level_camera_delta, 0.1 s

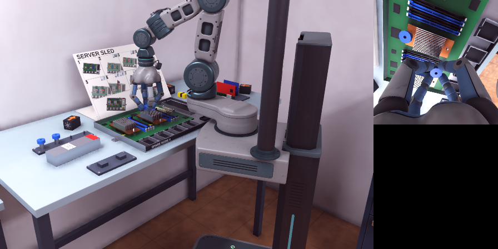R -154 483 1336, -1 100 0, 34 1 -94, 22, tips 0 -19 158, 20 0 157, 0 23 158, -21 0 157. Base. Camera 584, 0 39 92, 100 0 0

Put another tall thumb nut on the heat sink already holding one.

R536509516499472499485t500510495i485500492m500483492r514500493 B500500500
